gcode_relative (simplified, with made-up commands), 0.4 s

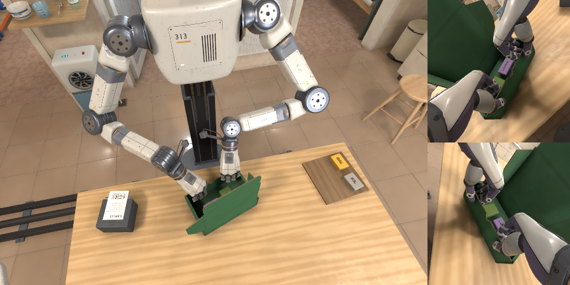R 409 -83 862, 0 0 -100, 62 79 0, 2, tips 15 37 124, 20 56 126, 4 52 124, -12 49 121, -28 51 109. L 367 37 862, 0 0 -100, -97 24 0, 0, tips 16 -39 124, 21 -58 126, 4 -50 124, -13 -48 121, -28 -50 109. Base. Camera 804 -64 1762, -56 8 -82, 19 98 -4

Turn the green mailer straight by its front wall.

T1 G91 G1 X-11.7 Y14.7 Z-0.9 A-0.2 B0.4 C-0.9 S0.0
T1 M100 (thumb) -2.1 1.1 0.2
T2 G91 G1 X-10.4 Y15.0 Z-0.9 A-0.4 B0.0 C-1.0 S0.0
